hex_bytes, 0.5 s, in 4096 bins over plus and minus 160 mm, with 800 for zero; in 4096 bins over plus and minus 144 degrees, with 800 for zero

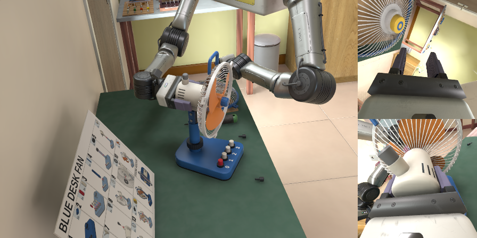R -7 574 984, 90 6 -44, -43 34 -83, 69. L 117 665 1344, -31 44 84, -26 -89 37, 48. Base. Camera 812, -5 55 83, 100 9 0

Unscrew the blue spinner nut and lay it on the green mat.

8008008008008008005E879A74B3D16948EB8F97E0800800800
